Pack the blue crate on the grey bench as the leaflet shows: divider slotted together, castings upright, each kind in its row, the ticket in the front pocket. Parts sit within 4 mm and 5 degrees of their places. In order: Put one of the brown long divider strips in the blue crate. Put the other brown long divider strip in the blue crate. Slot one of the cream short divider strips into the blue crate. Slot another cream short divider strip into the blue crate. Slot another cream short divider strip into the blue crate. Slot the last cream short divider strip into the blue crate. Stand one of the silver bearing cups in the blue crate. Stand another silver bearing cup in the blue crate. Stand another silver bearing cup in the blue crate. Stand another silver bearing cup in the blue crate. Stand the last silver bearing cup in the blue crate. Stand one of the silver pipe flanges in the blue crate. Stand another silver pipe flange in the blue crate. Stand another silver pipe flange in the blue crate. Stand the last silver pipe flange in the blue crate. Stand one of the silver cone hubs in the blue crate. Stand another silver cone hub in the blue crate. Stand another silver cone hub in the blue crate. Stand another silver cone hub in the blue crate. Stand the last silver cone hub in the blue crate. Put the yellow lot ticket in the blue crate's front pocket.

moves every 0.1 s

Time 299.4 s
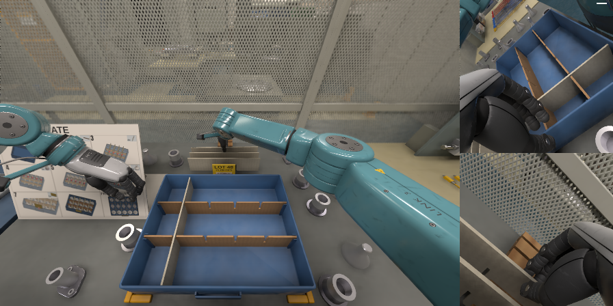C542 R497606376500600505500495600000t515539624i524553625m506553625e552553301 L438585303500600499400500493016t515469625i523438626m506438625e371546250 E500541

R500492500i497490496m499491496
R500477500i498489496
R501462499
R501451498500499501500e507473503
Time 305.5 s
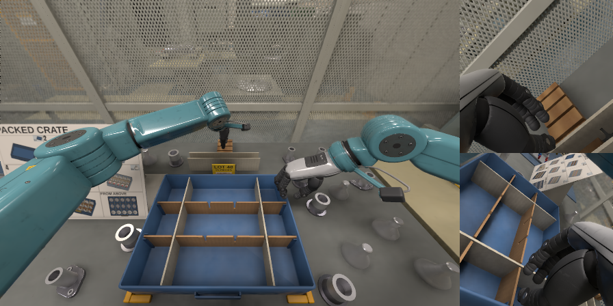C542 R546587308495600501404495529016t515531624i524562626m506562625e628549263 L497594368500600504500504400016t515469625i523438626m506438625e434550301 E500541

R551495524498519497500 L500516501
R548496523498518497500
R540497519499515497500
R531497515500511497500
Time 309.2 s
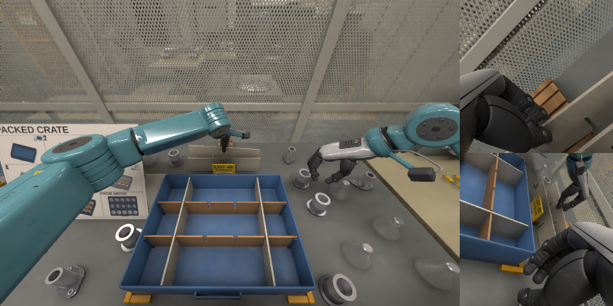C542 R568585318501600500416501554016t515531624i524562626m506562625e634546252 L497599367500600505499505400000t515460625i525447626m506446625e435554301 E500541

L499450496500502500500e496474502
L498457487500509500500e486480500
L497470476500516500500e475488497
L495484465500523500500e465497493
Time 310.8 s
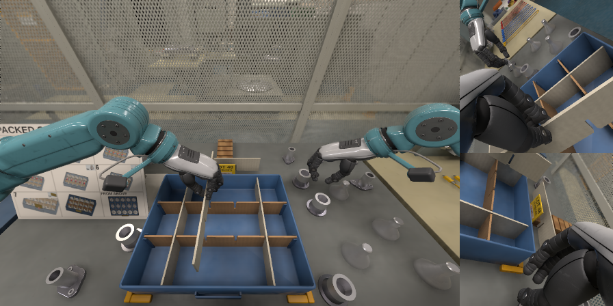C542 R568585318501600500416501554016t515531624i524562626m506562625e634545252 L488580302505600502400505493000t514460625i524448626m506445625e395551284 E500541

L498511487499509500500t504478491m500510496
L499509494499504500500
hold
hold
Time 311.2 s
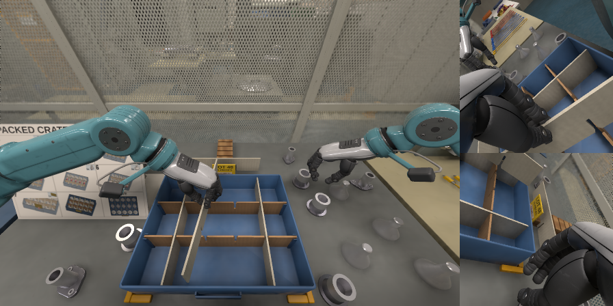C542 R568585318501600500416501554016t515531624i524562626m506562625e634545252 L488583299505600500400505502000t515460625i524448626m507445625e394553284 E500541

L501500500
L500500500500499500500
L499500500502496499500
L499500500503493497500
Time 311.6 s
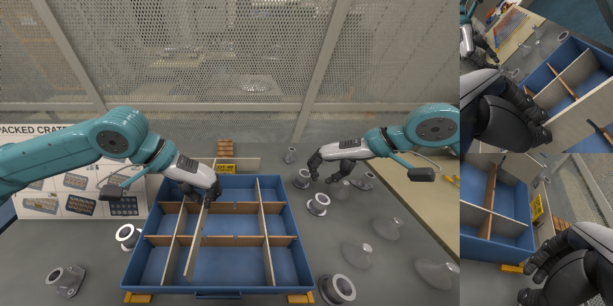C542 R568585318501600500416501554016t515531624i524562626m506562625e634545252 L488583299506600502400506498000t515460625i524448626m508445625e393553283 E500541

L498500500503492497500
L498501500503492497500
L499503500502495498500
L499506499501498499500
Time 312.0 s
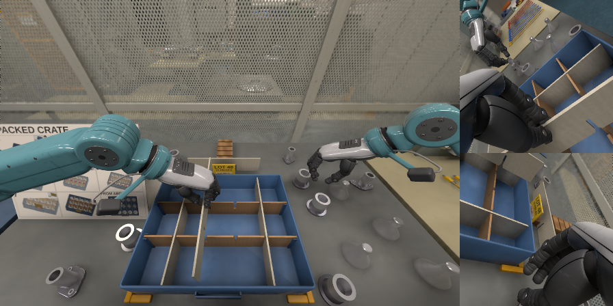C542 R568585318501600500416501554016t515531624i524562626m506562625e634545252 L487584299509599506401510489000t515460625i524448626m508445625e390554280 E500541

L500507498499499500500
L500507497498500500500
L500506499497500500500
L500507502496500500500t505478490i496513494m498510494
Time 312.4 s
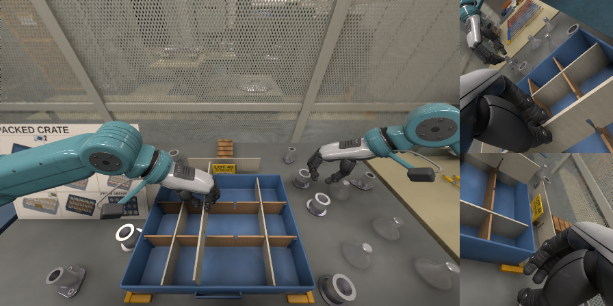C542 R568585318501600500416501554016t515531624i524562626m506562625e634545252 L487587298509600503401510488000t515460625i524448626m507445625e390555279 E500541

L500510503
L500513503
L500518502
L500523500
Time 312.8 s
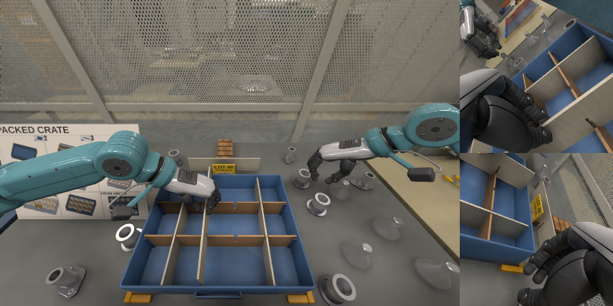C542 R568585318501600500416501554016t515531624i524562626m506562625e634545252 L487594299509600502401510488000t515460624i524448626m507446625e390558279 E500541

L500526500
L500526500
L500524500e500508497
L500520500
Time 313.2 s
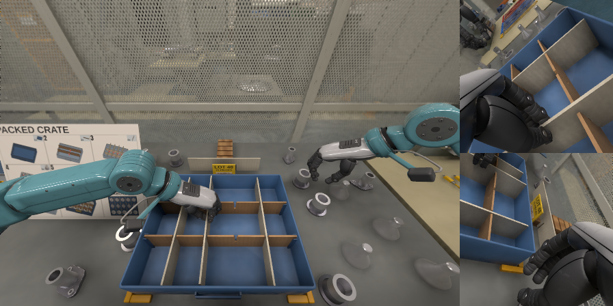C542 R568585318501600500416501554016t515531624i524562626m506562625e634545252 L487604299509600502401509488000t515460624i524448626m507446625e390563277 E500541

L500511500
R500500500
hold
hold
R487501508500506500500 Lt502488496i498506498m499505498
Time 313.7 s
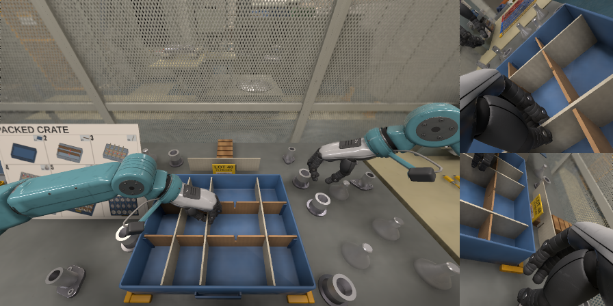C542 R568585318501600500416501554016t515531624i524562626m506562625e634545252 L487606299510600502401510488000t515460624i524448626m507446625e390564277 E500541

R473501516501512500500 Lt499500500i500501500m500501500
R460502523501516500500 Lt500501500i500499500m500499500
R453503527501519501500 Lt500501500i500499500m500498500
R449502530501521501500 Lt501501500i500497500m500498500
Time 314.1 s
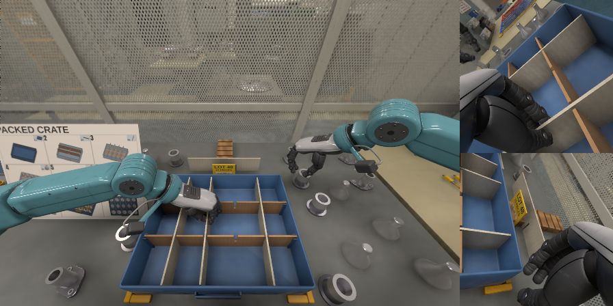C542 R552586327500600500430500571016t515531624i524562626m506562625e627547267 L487606299509600502401510488003t514463625i524447626m506444625e390564277 E500541

R447502531502521501500 Lt501502500m500497500
R446502532502522500500e454501548 Lt501507499i500488500m500493500
R446502532502522500500e447499545 L500497500i500492499m500494500
R446502532502522501500e441500540 L500484500t500504500m500497500
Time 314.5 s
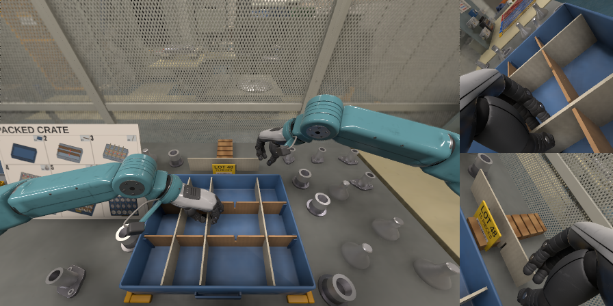C542 R532587339500600501453499588016t515531624i524562626m506562625e607548288 L487606299509600502401509488012t515466624i524440626m506439625e390564277 E500541

R446503531502522501500e436501535 L499471500
R446503531502523500500e431500529 L493462501
R448503530502522500500e429499521 L483461502499501501500
R456507525502518500500e439501512 L466472503499501502500
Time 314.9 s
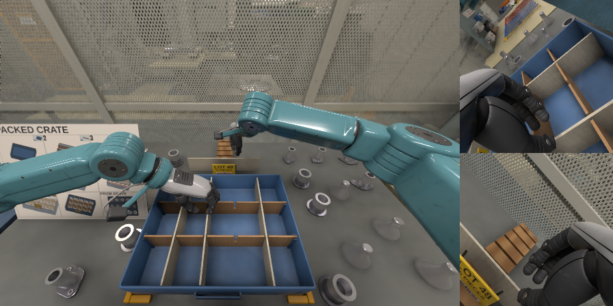C542 R506588354500600503488497599016t515531624i524562626m506562625e578547300 L484591299509600501401509489017t515469625i524437625m506438625e388556277 E500541

R468514519502513500500e453505505 L451485504499501503500i500501500
R483520511501508500500e474509501 L442492505499502503500
R494521504501503500500 L439494506499502503500
R500515500 L441496506499502504500
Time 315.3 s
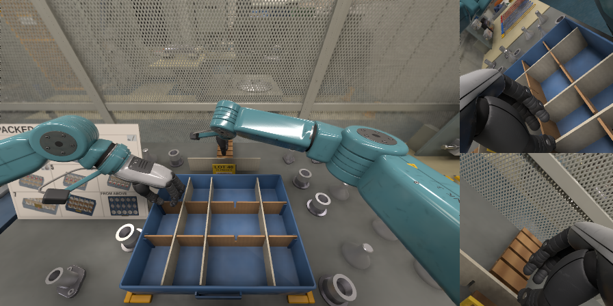C542 R497594359500600504501496600016t515531624i524562626m506562625e564550302 L463587301505600501401505490017t515469625i524438625m506438625e376551261 E500541

R501506500 L444496505499502504500
L453497504499502503500
L464498503500501503500
L480499503
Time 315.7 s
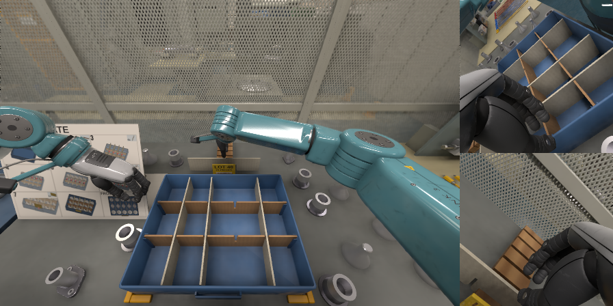C542 R497597359500600505501495600016t515531624i524562626m506562625e564551302 L440585303501600500400501493016t515469625i524438625m506438625e371547250 E500541

L493500501
hold
hold
R500510500
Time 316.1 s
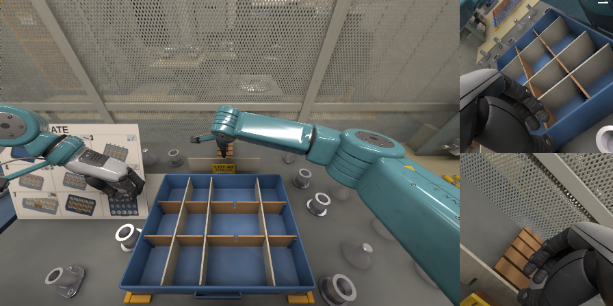C542 R497597359500600505501495600016t515531624i524562626m506562625e564551301 L438585303500600500400500493016t515469625i524438625m506438625e371547250 E500541

R500520499
R500522499
R499517499500499500500
R499510499
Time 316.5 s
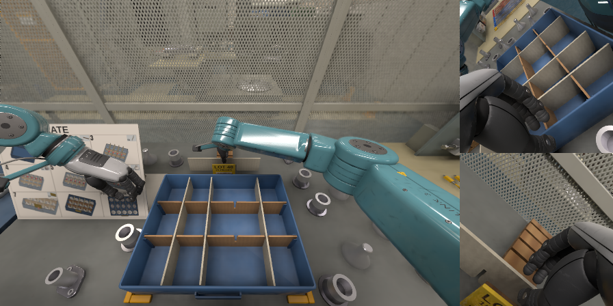C542 R497605359500600505500495600016t515531624i524562626m506562625e564556301 L438585303500600500400500493016t515469625i524438625m506438625e371547250 E500541

R500503500
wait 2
R500500500
hold
Rt500504500i500494500m500495500
hold
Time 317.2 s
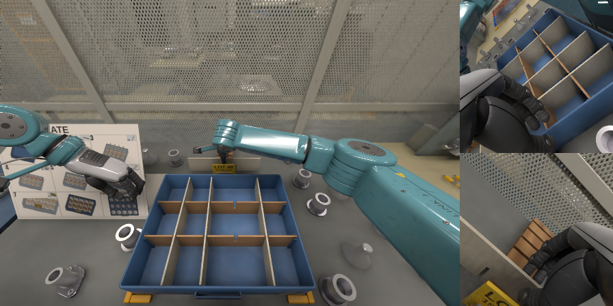C542 R497605359500600505500495600014t515532624i524561626m506561625e564556301 L438585303500600500400500493016t515469625i524438625m506438625e371547250 E500541

Ri500494500m500495500
Rt500504501i500494500m500495500
Ri500494500m500495500
Rt500504500m500495500
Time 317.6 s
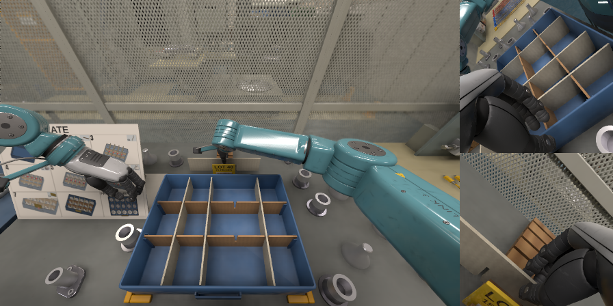C542 R497605359500600505500495600002t515536625i524553626m506554626e564556301 L438585303500600500400500493016t515469625i524438625m506438625e371547250 E500541

Rm500498499
Rt501510497i498495498m500497498
Rt502518493i497491496m500494496
Rt503523491i497489495m499491495
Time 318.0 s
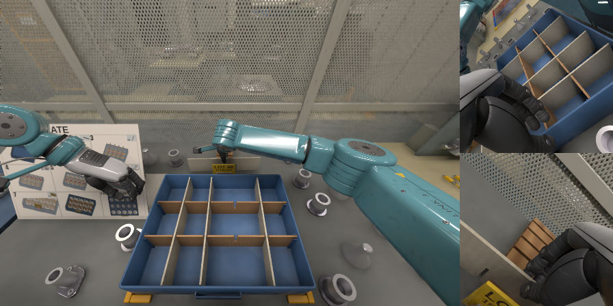C542 R497605359500600505500495600000t515538624i524552626m506553625e564556301 L438585303500600500400500493016t515469625i524438625m506438625e371547250 E500541

R500492500t503521491
R500477500m499491495
R500462499e504478502
R500452499500499500500e504472502
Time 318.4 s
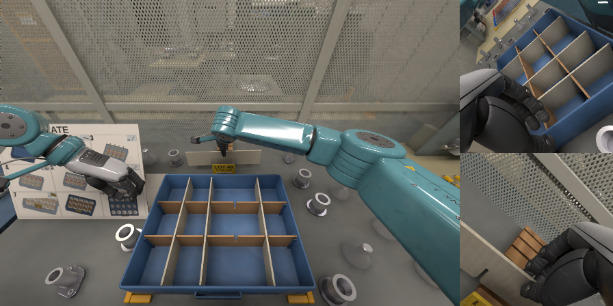C542 R497594359500600505499495600000t515539624i524552626m506553625e565552301 L438585303500600500400500493016t515469625i524438625m506438625e371547250 E500541

R501453494500495500500
R502463484500489500500
R505477474500481500500
R506489465500474500500
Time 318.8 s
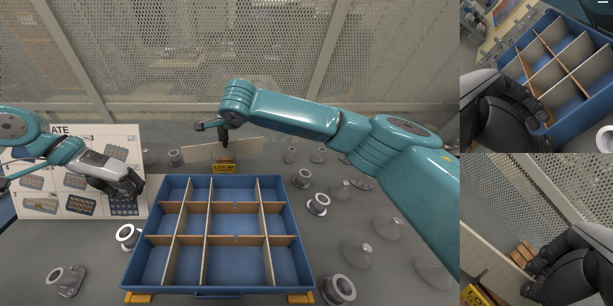C542 R499580350499600506478494597000t515539624i524552626m506553625e572544302 L438585303500600500400500493016t515469625i524438625m506438625e371547250 E500541

R507498459499469500500
R507501457499468500500e538504491
R506501457499468500500e534503490
R506501457499468500500e530504489
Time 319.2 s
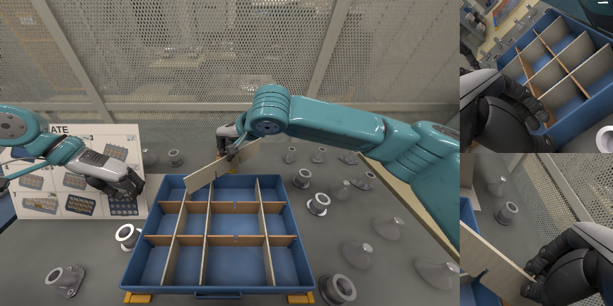C542 R501580332497600505436494577000t515539624i524552626m506553625e588546298 L438585303500600500400500493016t515469625i524438625m506438625e371547250 E500541

R506501458499468500500
R507501458499468500500
R506501458499467500500
R506501457499467500500
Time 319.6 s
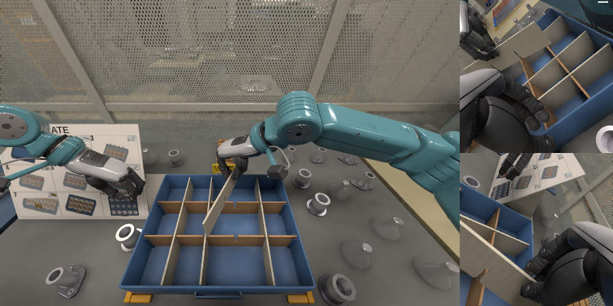C542 R504580316496600503411495544000t515539624i524552626m506553625e598548293 L438585303500600500400500493016t515469625i524438625m506438625e371547250 E500541

R506501459499469500500
R505500464499472500500
R504504472499479500500
R502510483499487500500
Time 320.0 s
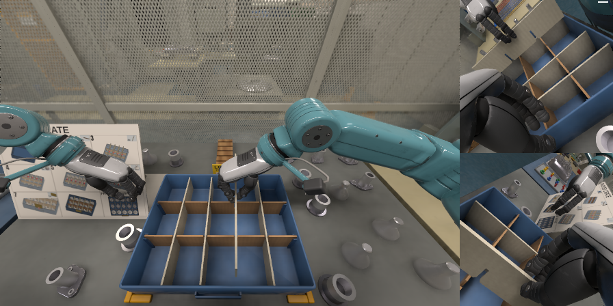C542 R506581300495600501400495504000t515539624i524552626m506553625e602550291 L438585303500600500400500493016t515469625i524438625m506438625e371547250 E500541

R501511492499494500500
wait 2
R500500500500500500500
hold
R500501501501501501500
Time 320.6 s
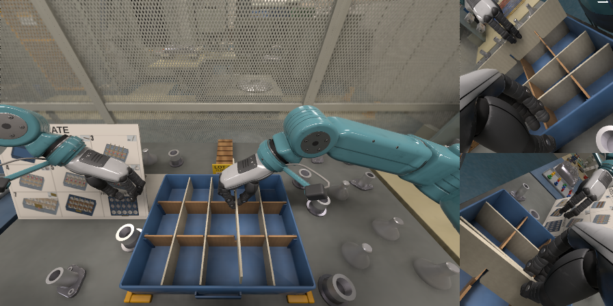C542 R506583299495600501400495501000t515539624i524552626m506553625e602552290 L438585303500600500400500493016t515469625i524438625m506438625e371547250 E500541

R500501501504503502500e505497497
R500502500504503502500
R500505499
R500507498
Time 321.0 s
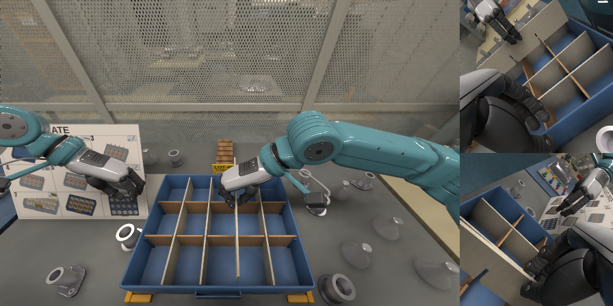C542 R506585299493600505400493504000t515539624i524552626m506553625e604552290 L438585304500600500400500493016t515469625i524438625m506438625e371547250 E500541

R500507498499500500500
R500507498497500500500
R500506501496500500500
R500508503497500500500
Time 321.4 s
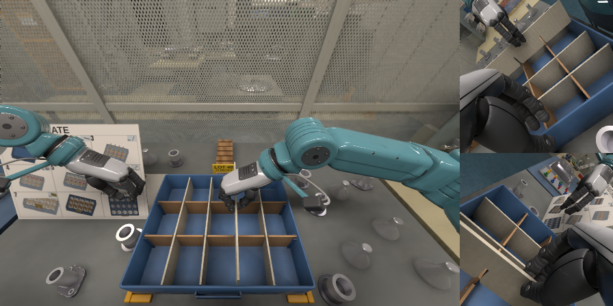C542 R506587298493600502400493504000t515539624i524552626m506553625e604554289 L438585304500600500400500493016t515469625i524438625m506438625e371547250 E500541

R500511503
R500516502
R500521500
R500525500
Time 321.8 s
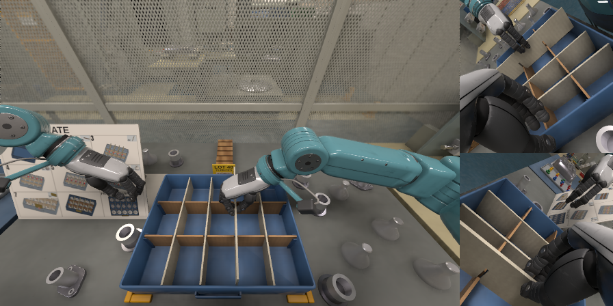C542 R506594299493600500400493504000t515539624i524552626m506553625e604558288 L438585304500600500400500493016t515469625i524438625m506438625e371547250 E500541

R500526500
R500525500
R500522500
R500516500
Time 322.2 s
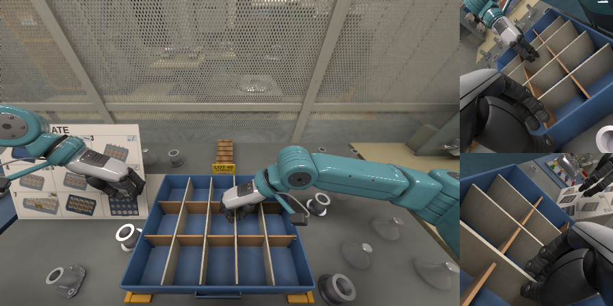C542 R506605299493600500400493504000t515539624i524552626m506553625e604564286 L438585303500600500400500493016t515469625i524438625m506438625e371547250 E500541

R500507500
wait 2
Rt501515495i497491497m500493497
Rt500505498i499497499m500498499
Rt500499500i500501500m500501500
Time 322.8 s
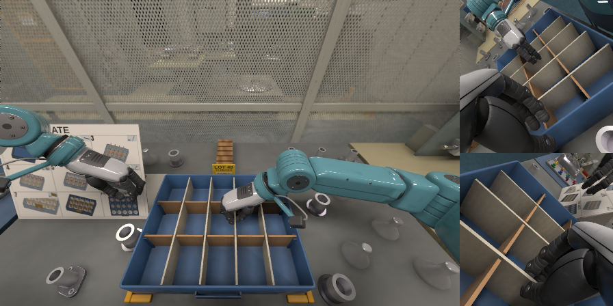C542 R506606299493600500400493504000t514537624i524552626m506553625e604565286 L438585304500600500400500493016t515469625i524438625m506438625e371547250 E500541

Rt500499500
Rt500499500i500502500m500502500
Rt500498500i500502500m500502500
Rt500495500i501510501m500506500
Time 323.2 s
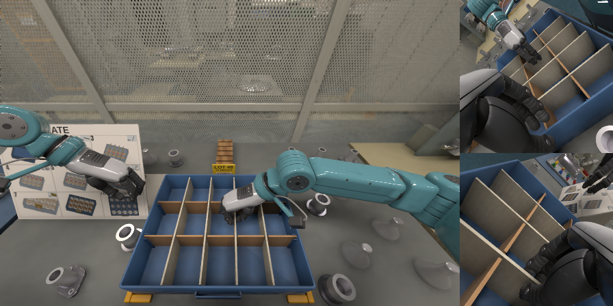C542 R506607299493600500400493504005t514535624i524554626m506555625e604565286 L438585303500600500400500493016t515469625i524438625m506438625e371547250 E500541

R500497500t501494500i500509500m500507500
R500486500t501496500
R501473501t501499500i499502499
R504464503499502500500
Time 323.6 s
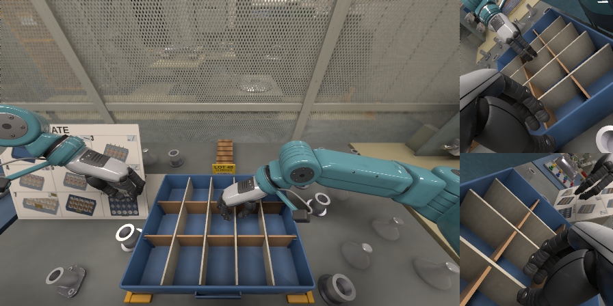C542 R506601299493600500400493504016t515531624i524562626m506562625e604562287 L438585303500600500400500493016t515469625i524438625m506438625e371547250 E500541

R510463507499505500500e509476501
R523473515500510499500
R536485524499515498500
R544494529499519499500
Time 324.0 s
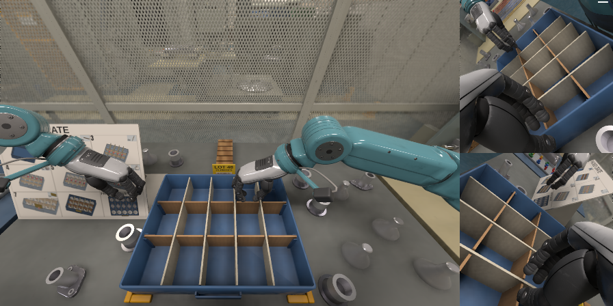C542 R518589307494600500403494522016t515531624i524562625m506562625e611554284 L438585303500600500400500493016t515469625i524438625m506438625e371547250 E500541

R547498531499521499500
R548501532499521498500
R548501532499521498500
R549500532499522498500
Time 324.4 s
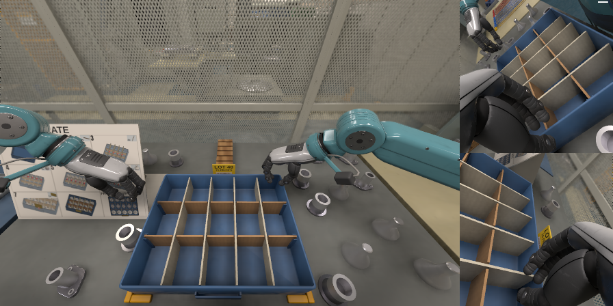C542 R536589319496600500412496548016t515531624i524562625m506562625e622552273 L438585303500600500400500493016t515469625i524438625m506438625e371547250 E500541

R549500532500522498500
R548500532500521498500
R548500532499521498500e508493489
R546501531499520498500
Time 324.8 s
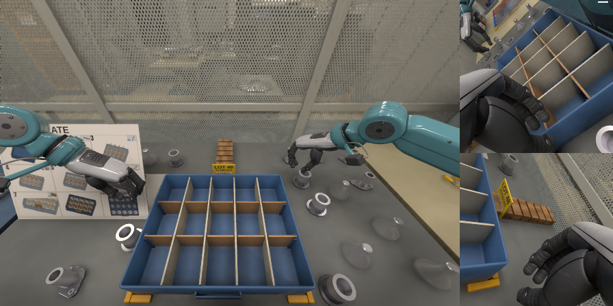C542 R558589333498600500432499573016t515531624i524562625m506562625e627550266 L438585303500600500400500493016t515469625i524438625m506438625e371547250 E500541

R542501528500519498500
R532505521500514498500
R521508513500509499500
R510507507
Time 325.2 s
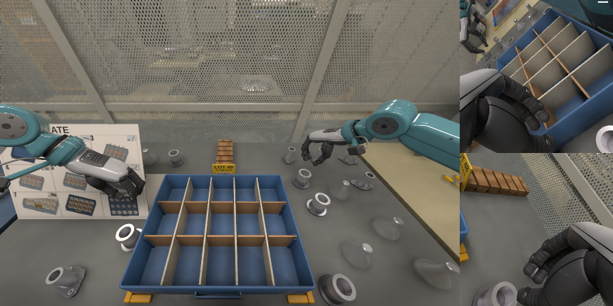C542 R572591342500600499449501586016t515531624i524562625m506562625e628549265 L438585303500600500400500493016t515469625i524438625m506438625e371547250 E500541

hold
hold
hold
Lt500501500i500497501
R500500500500501500500 Lt500510502i499487503m499506496
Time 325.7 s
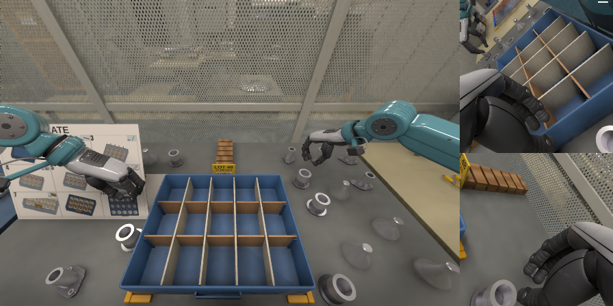C542 R573591343500600499450500587016t515531624i524562625m506562625e628550265 L438585303500600500400500493017t515469625i524437625m506438625e371547250 E500541

Lt499525502i498472502m499518477
Lt500535500i496465499m499519460
Lt501533497i493471496m501508461
Lt501521496i494484496m501502477
